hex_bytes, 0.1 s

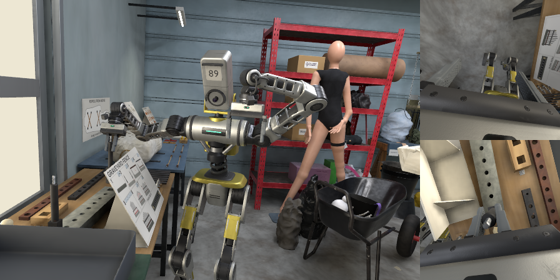R -457 289 1221, -3 91 -42, -100 -1 5, 21. L 136 143 932, 0 100 0, -95 0 30, 110. Base. Camera 541, 1 17 99, 100 -7 0

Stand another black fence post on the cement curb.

7D27FF85B800800800FFF800800800800800800000800800800
